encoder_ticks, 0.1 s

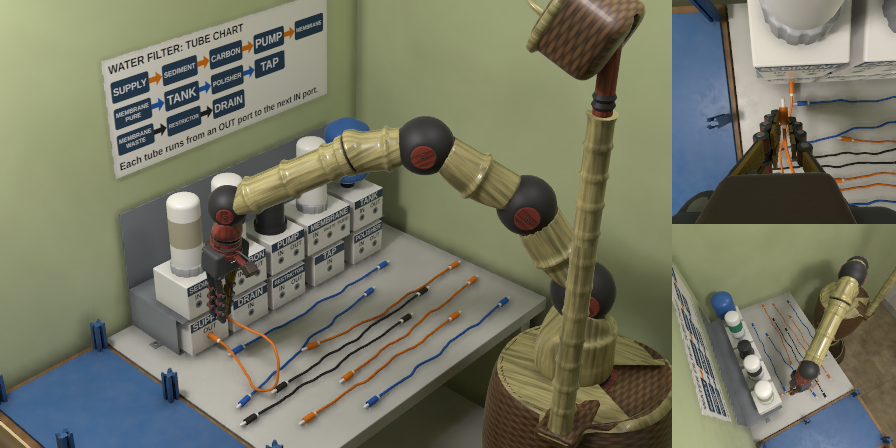R joints -28 34 15 68 -8 55 40, 707 326 158, 16 -4 -99, -15 -99 2, 12. Torso joints 220. Camera -545 1661 1418, 50 -70 -50, -81 -58 0
1730,2436,2221,2823,1960,2677,2509,12,220

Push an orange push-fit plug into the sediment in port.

1738,2452,2221,2810,1966,2663,2495,0,220
